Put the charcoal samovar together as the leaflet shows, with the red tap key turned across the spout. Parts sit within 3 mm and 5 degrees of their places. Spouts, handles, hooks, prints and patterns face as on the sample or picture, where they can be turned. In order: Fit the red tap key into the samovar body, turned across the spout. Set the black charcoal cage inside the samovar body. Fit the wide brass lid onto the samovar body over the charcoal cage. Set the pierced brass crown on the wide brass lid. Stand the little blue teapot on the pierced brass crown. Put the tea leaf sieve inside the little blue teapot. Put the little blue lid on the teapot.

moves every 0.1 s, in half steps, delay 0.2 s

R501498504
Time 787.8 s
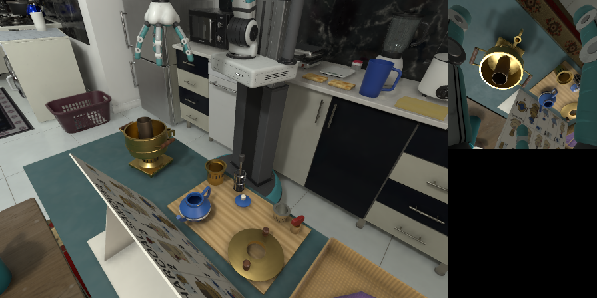C535 R457548453500600500556500417158t500410647i585472647m553573647r447573647l415472647e516456531

hold
R499498506 B501502500
R498498511 B501503500
R498498512 B502505500
R499498516 B502506500
R497498519 B503508500
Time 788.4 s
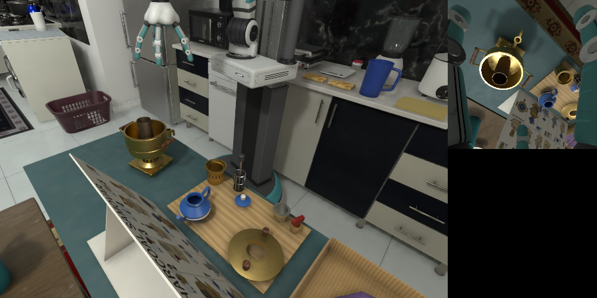C535 R457548454500600500556500417158t500410647i585472647m553573647r447573647l415472647e516456531

R495498521 B504509500
R496498523 B504510500
R494500527 B504511500
R493498530 B505512500
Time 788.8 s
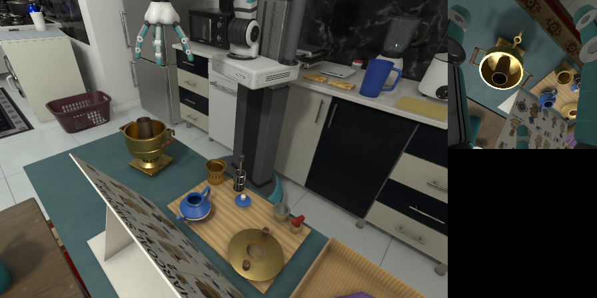C535 R457548453500600500556500417158t500410647i585472647m553573647r447573647l415472647e518455529

R495498531 B505513500
R493498532 B505514499
R493498534 B506515499
R493498534 B506515500
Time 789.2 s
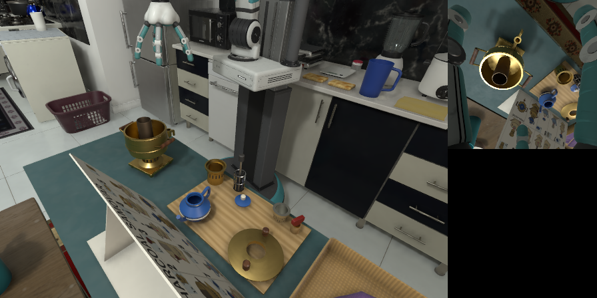C535 R457548454500600500556500417158t500410647i585472647m553573647r447573647l415472647e522455526

R491498534 B506515500
R492498536 B506516500
R494500536 B506516500
R493500532 B506515500
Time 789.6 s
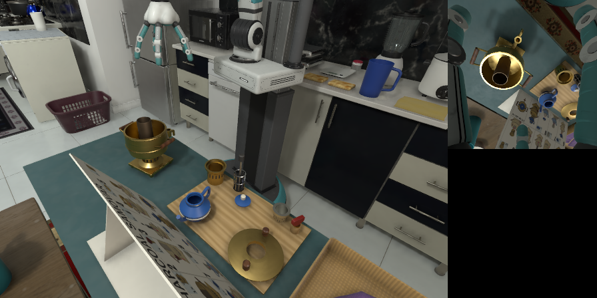C535 R456548454500600500556500417158t500410647i585472647m553573647r447573647l415472647e525454522

R493498534 B506514500
R493498534 B505514500
R493498532 B505513499
R495498529 B505513499
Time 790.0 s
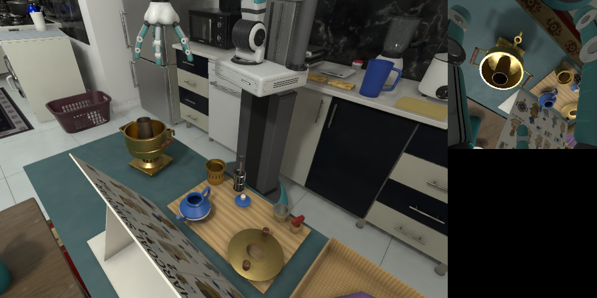C535 R457548454500600500556500417158t500410647i585472647m553573647r447573647l415472647e529454518

R494498527 B505512500
R494500523 B504511500
R495498521 B503509500
R495498521 B503508500
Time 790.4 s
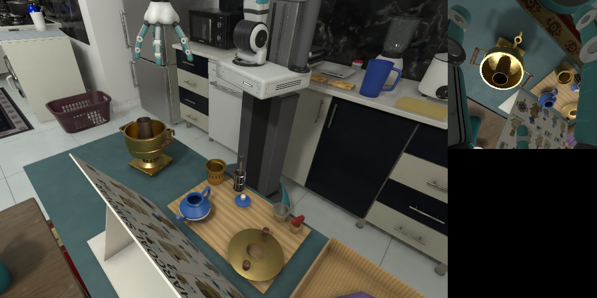C535 R456548453500600500556500417158t500410647i585472647m553573647r447573647l415472647e532454514

R497498519 B503506500
R498500512 B502505500
R499500508 B501504500
R499498506
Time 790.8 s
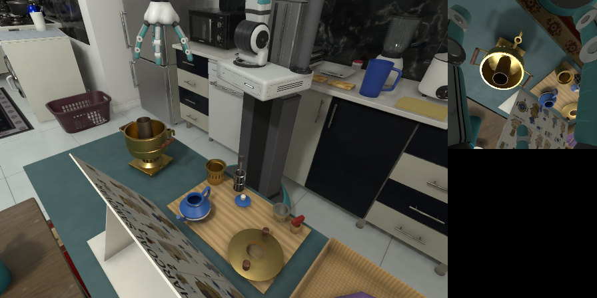C535 R456548454500600500556500417158t500410647i585472647m553573647r447573647l415472647e534454512

hold
hold
hold
hold
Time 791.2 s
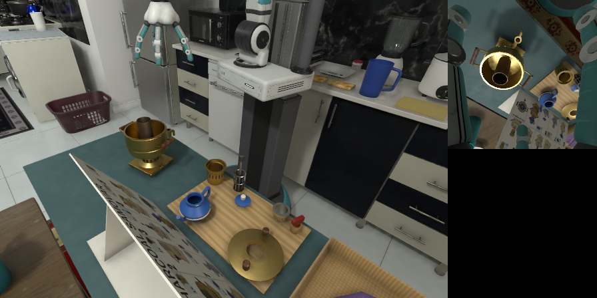C535 R456548454500600500556500417158t500410647i585472647m553573647r447573647l415472647e534454511

hold
Ri503499499l497499499
Ri512496494l488496494
Ri519494489l481494489
hold
Ri513496491l487496491
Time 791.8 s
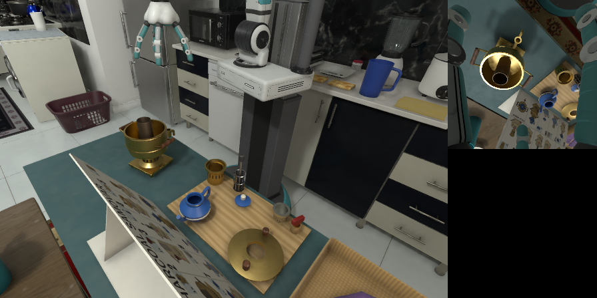C535 R457548454500600500556500417158t500410647i589471645m553573647r447573647l411471645e534454511

Ri511497492l489497492
Ri508497493l492497493
Ri505498495l495498495
Rt500501500m499499500r501499500
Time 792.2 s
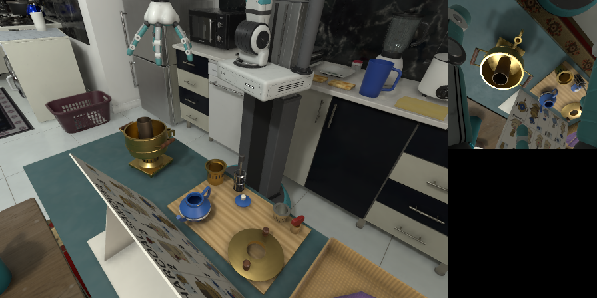C535 R456548454500600500556500417158t500410647i609465632m553573647r447573647l391465632e534454511

R500494502t500504500m497496500r503496500
R504488499t500508500m496494500r504494500
R513486492t500510500m495492500r505492500
R521488480t500510500m494492500r506492500
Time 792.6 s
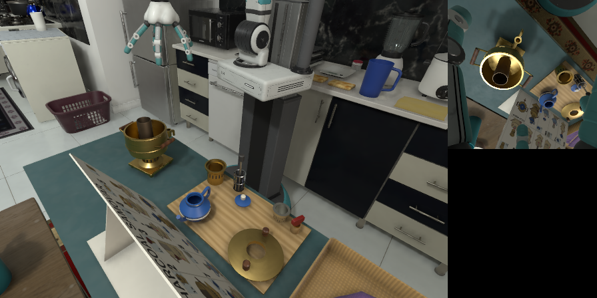C535 R457547454500600500556500417158t500413647i612463629m551570647r449570647l388463629e534454512

R533496468500502500500t500508500m494492500r506492500
R544504460t500506500m494492500r506492500
R551512453500502500500t500505500m494491500r506491500
R554518448t500506500m494491500r506491500
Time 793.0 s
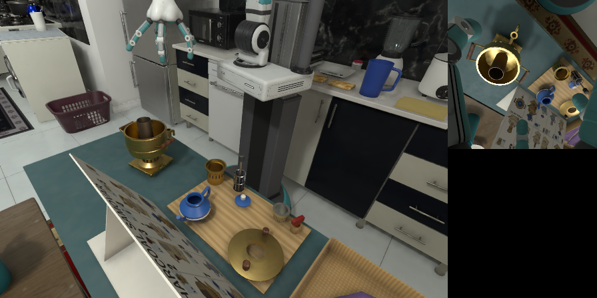C535 R462546448500600501555501417133t500425647i613463629m544560647r456560647l387463629e535454512

R554524446500502500500t500507500m494491500r506491500
R554526448t500508500m493491500r507491500
R554528448t500508500m493491500r507491500
R554530448500502500500t500508500m493491500r507491500
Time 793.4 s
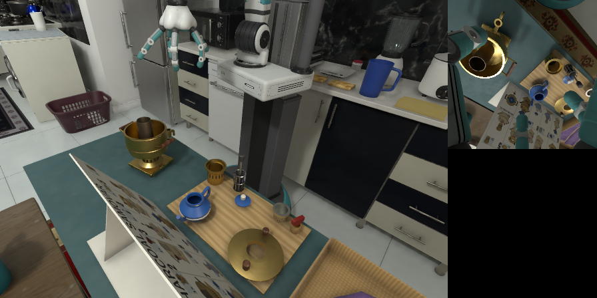C535 R474551436499600501554502416111t500433647i613463629m536550647r464550647l387463629e533454510

R553530451t500508500m493491500r507491500
R553530451t500508500m493491500r507491500
R553532451498502498500t500508500m493490500r507490500
R552532449t500509500m493490500r507490500
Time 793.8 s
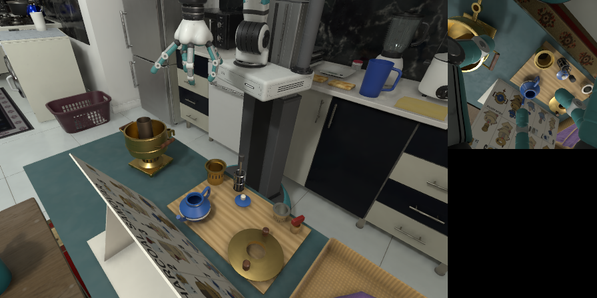C535 R486557424499600502553503415087t500443647i613463629m528539647r472539647l387463629e531454504

R552532449500502500500t500510500m493490500r507490500
R553532451500502500500t500511500m493490500r507490500
R553534451t500512499m493491499r507491499
R551534451498502500500t500512499m496495499r504495499
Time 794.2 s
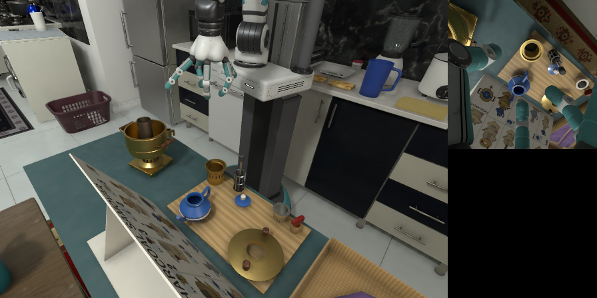C535 R497565413499600503552503414061t500454647i613463629m520528647r480528647l387463629e529456495

R551536453500502500500t500511500m497496500r503496500
R553536451500502498500t500511500m499498500r501498500
R553536451500502498500t500501499i500500501m498497499r502497499l500500501
R551536451498502500500t500510495i498501502m493491495r507491495l502501502
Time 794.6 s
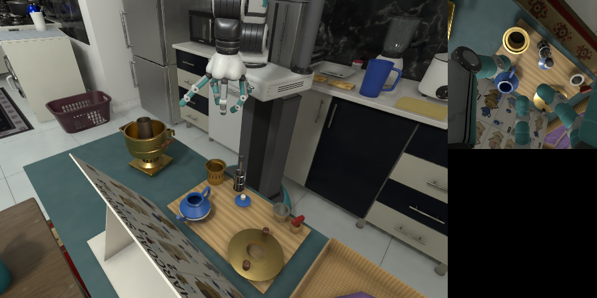C535 R509573401498600503551503414040t500468647i613463629m515521647r485521647l387463629e529459484

R551536453498502500500t500502500i500500501m499500500r501500500l500500501
R551538453500502500500m501502501r499502501
R551538453t500499502
R551538453500502500500t500504499i499500501m499497499r501497499l501500501
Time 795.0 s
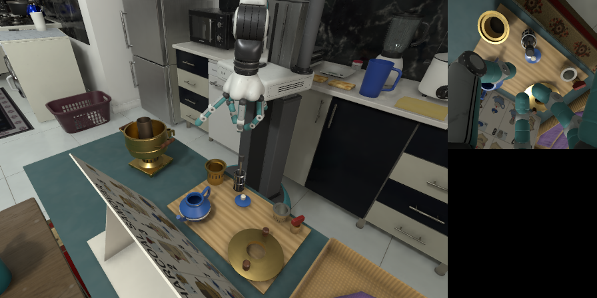C535 R520581390498600503549504413028t500475645i612463630m512517645r488517645l388463630e531464471

R549538453t500500501i501500500m501501501r499501501l499500500
R549540453t500500501
R549540453498502500500t500499501
R551540453m501501500r499501500
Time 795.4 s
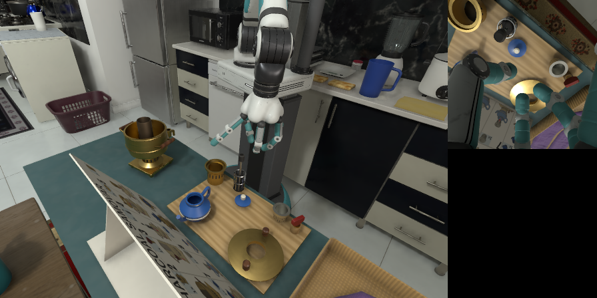C535 R531590379498600504548505412030t500476646i613463629m513518646r487518646l387463629e534471459

R549542453500502500500
R549544455
R547544456500502498500
R547544456
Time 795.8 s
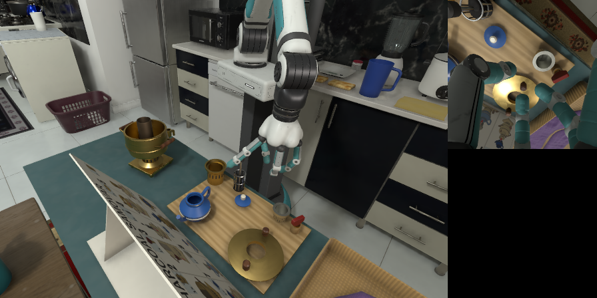C535 R542600368497600505547505412033t500475647i612464630m514519647r486519647l388464630e539481448

R546546458498502500500
R542546461
R535544468500502500500
R530540473
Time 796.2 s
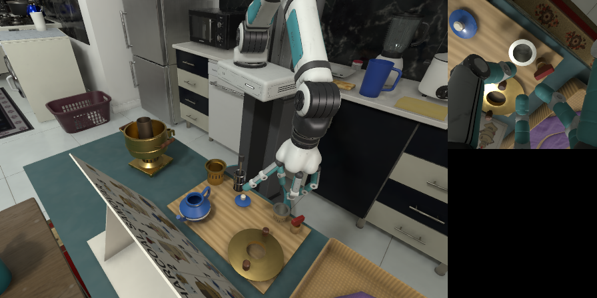C535 R552610358498600505545505411033t500475647i612464630m514520647r486520647l388464630e544493439

R521534480498502500500
R514528487
R509520494
R504512499
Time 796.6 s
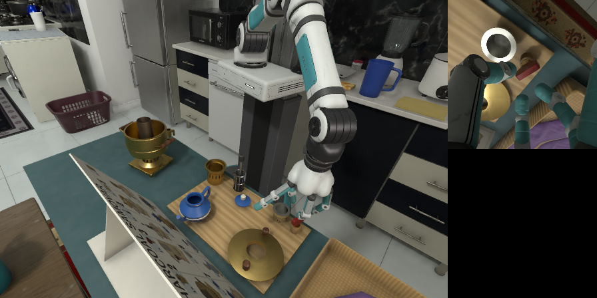C535 R558619352497600505544506411033t500475647i612464630m514520647r486520647l388464630e546502434

hold
R500500502
hold
hold
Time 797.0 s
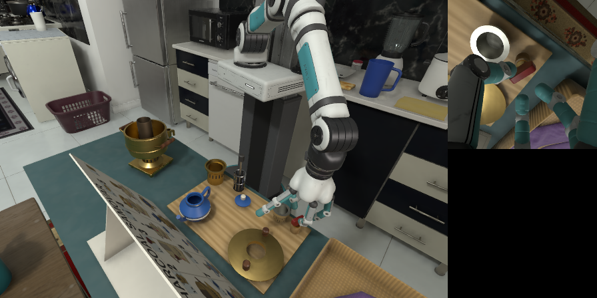C535 R559622351497600505544505411033t500475647i612464630m514520647r486520647l388464630e547503433

hold
hold
R499496504
R499494506
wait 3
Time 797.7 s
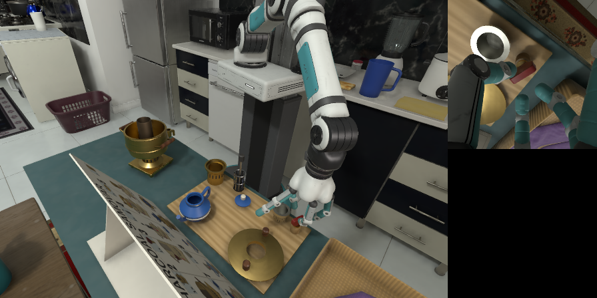C535 R559621352498600504544505411033t500475647i612464630m514520647r486520647l388464630e547502433

R500504502t500503500m498498500r502498500
R500512502t500505500m497496500r503496500
R500520502t500501500m499499500r501499500
R502524502t500505498i499500500m497496498r503496498l501500500
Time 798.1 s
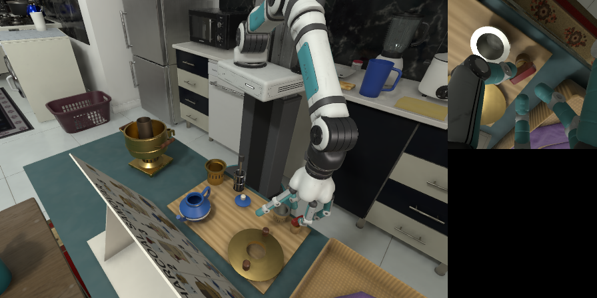C535 R559623352497600505544505411029t500478647i612464630m513518647r487518647l388464630e547503433

R502522502t500501500i501500499m499499500r501499500l499500499
R500516502t500504499i500500499m498497499r502497499l500500499
R500510502t500507497i499500500m496495497r504495497l501500500
R500506502t500501501i503499497m499499501r501499501l497499497
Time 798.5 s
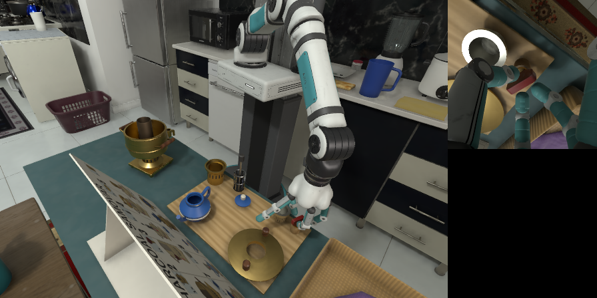C535 R559628352497600505544505411023t500481646i610464632m511516646r489516646l390464632e547506432

R500504502t500502501m499498501r501498501
hold
R499498504t500504501m498497501r502497501
Rt500504500m497496500r503496500
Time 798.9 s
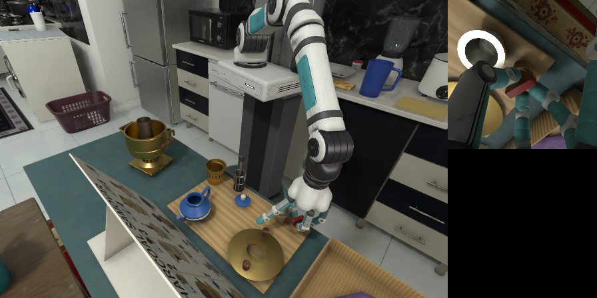C535 R559629351497600505544505411017t500484646i610464632m510513646r490513646l390464632e547507431

Rt500504500m497496500r503496500
Rt500503500m496495500r504495500
R500496502t500505497i502499498m497496497r503496497l498499498
R500492502t500511493i499500500m494492493r506492493l501500500
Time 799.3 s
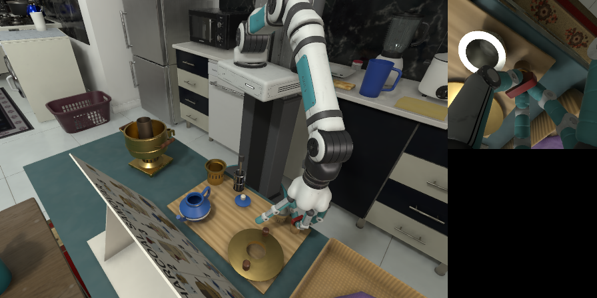C535 R559629352498600504544505411010t500487647i610464632m508510648r492510648l390464632e547507431

R500484502t500517488i496501503m491488489r509488489l504501503
R500464502i494502505l506502505
R499444504500502500500t500516490i495502504l505502504
R491424510500508500500t500515491i497501502m492488492r508488492l503501502
